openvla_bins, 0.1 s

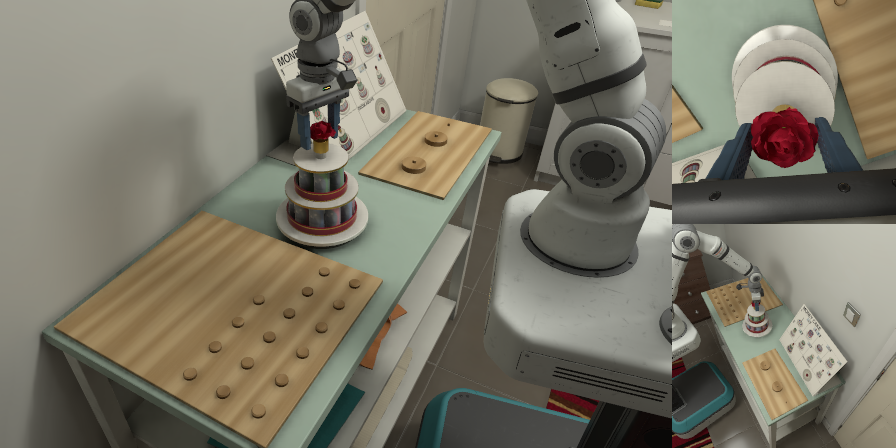R -32 -168 1004, 0 79 62, -75 41 -51, 57. Base. Camera 1447, 0 -79 -62

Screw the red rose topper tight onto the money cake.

128 128 128 128 128 128 100 128 128 128
